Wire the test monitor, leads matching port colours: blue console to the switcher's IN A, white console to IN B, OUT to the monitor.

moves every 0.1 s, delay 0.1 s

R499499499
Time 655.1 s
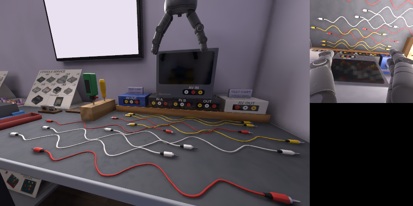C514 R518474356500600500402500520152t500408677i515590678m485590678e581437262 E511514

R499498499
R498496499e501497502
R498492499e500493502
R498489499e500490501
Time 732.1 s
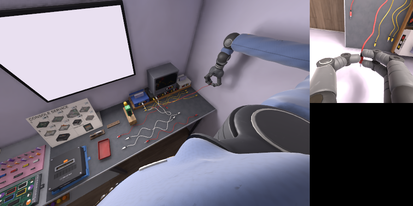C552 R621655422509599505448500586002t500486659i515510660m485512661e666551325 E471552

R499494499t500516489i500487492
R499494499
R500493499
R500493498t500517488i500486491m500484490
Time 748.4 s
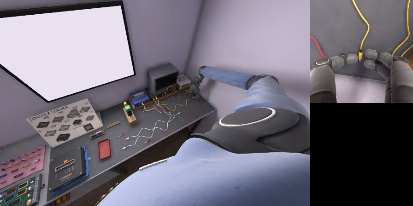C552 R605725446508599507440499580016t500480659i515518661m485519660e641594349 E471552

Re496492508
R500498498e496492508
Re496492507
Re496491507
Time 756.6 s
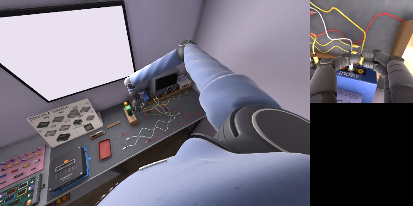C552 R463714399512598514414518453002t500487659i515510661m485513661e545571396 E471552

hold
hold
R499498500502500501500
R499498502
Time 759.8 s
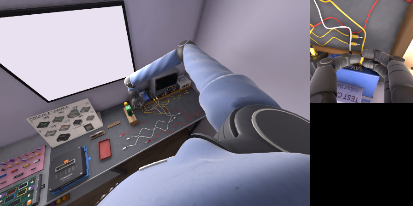C552 R460714406509598520413518454003t500487658i515511660m485514661e544571396 E471552

Rt500492501i500508501m500506500
Rt500497500i500504500m500503500
Ri500501500
hold
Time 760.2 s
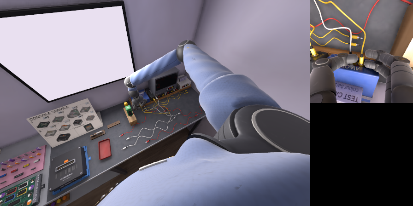C552 R460714406509598520413518454017t500480659i515519660m485519660e544571397 E471552

R500498498
hold
R500495498
R499489496
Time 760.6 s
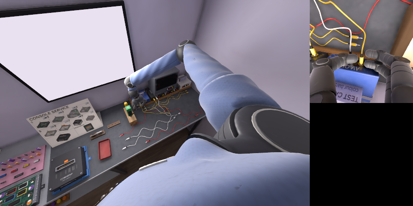C552 R460714405509598520413518454017t500480658i515519660m485519660e544571396 E471552

R503483491500502500500
R511479484500505500500
R524479477500509501500e523490501
R537483472500514502500e535492500
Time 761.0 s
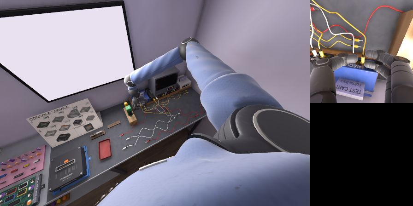C552 R463706400509598520411517458016t500480658i515519660m485519660e547568397 E471552

R548490473500517502500e543499497
R557495478500519502500e554502494
R561499486500519502500e558501491
R563502492499519502500e562502487
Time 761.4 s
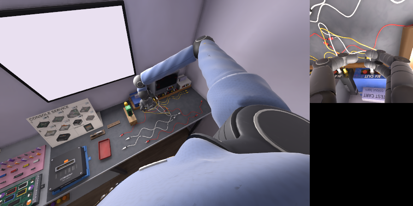C552 R485703391510598518402514482016t500480658i515519660m485519660e565566396 E471552

R563502495499518502500e563501483
R564502496500518501500e564498481
R563502496500518502500e563499476
R563503496500518502500e565500472
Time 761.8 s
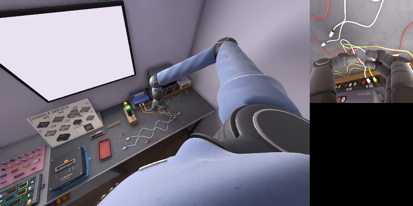C552 R512704389512598515401510510016t500480658i515519660m485519660e592565389 E471552

R563503496500517502500e562498469
R563503496500517502500e560496466
R563502496500518502500e560496462
R563502496500518502500e558495459
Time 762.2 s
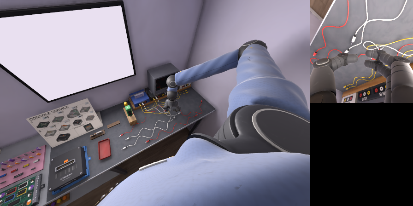C552 R540706388512599511407507536016t500480658i515519660m485519660e619564376 E471552

R562502496500517502500e555494457
R562502496501517502500e551493455
R562502496501518502500
R563502496500518502500
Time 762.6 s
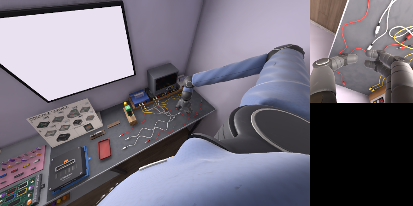C552 R567708386511599509419504559016t500480658i515519660m485519660e642562357 E471552

R562506496500518502500
R557510497501518502500
R548518497501517502500
R531527498501514502500
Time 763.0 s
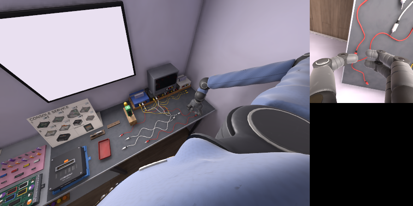C552 R593713385510599506439501579016t500480658i515519660m485519660e658559339 E471552

R514530498500510501500
R504524499500507500500
R500514499
R500505498501501500500
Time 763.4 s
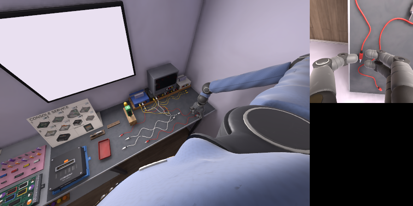C552 R599725385509599504450501587016t500480658i515519660m485519660e657561339 E471552

hold
hold
hold
hold
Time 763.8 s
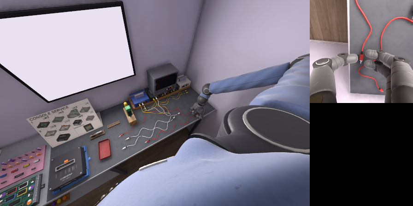C552 R599725385509599505450500587016t500480658i515519660m485519660e657561339 E471552

hold
R499499500
hold
R499498499
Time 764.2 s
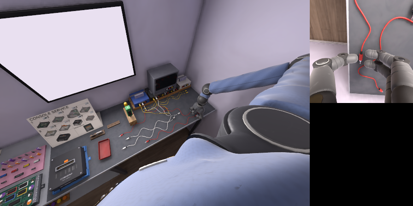C552 R599725385509599505450500587016t500480658i515519660m485519660e657561339 E471552

hold
hold
R501502499500501500500
R502505500500502500500
R502506500500502500500
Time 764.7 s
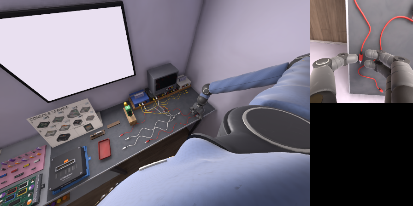C552 R599726386509599505451500587016t500480658i515519660m485519660e657561340 E471552

R501507500500502501500
R501507499500502501500
R501505499
R500503499
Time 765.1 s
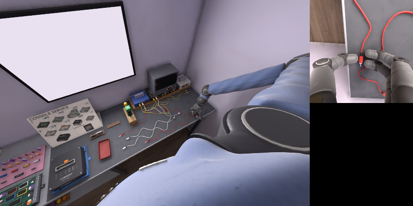C552 R600730386509600504454500589016t500480658i515519660m485519660e656563341 E471552

R499502499
R499501499
hold
hold
R501498499t500505500i500496500m500495500
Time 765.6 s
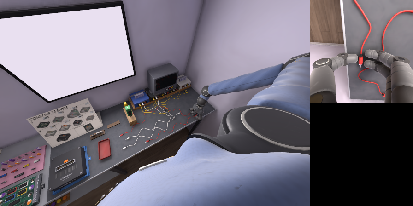C552 R600731386508600504454500589016t500480658i515518659m485519660e655563342 E471552

R501497499500499499500
R500497499500498499500t500505500i500496500m500495500
R499498499501498500500t500504500i500496500m500495500
Ri500496500m500495500
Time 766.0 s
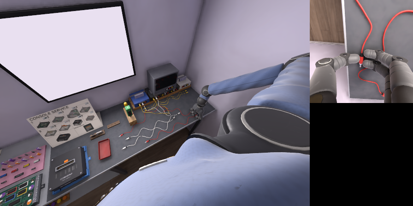C552 R600731386509600504452500588007t500485658i515515660m485514660e655563342 E471552

R500498498500499500500t500500501i500496500m500500501
Rt500498500i500496501m500501500
R500499499500499500500t500500499i500500501m500499499
Rt500503498i500499499m500496498
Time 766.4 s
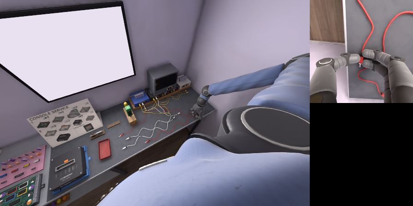C552 R600731386509600505451500587004t500485659i515511660m485513661e655563341 E471552

Rt500504498
hold
Ri500499499
R500499498t500504498i500498499m500496498
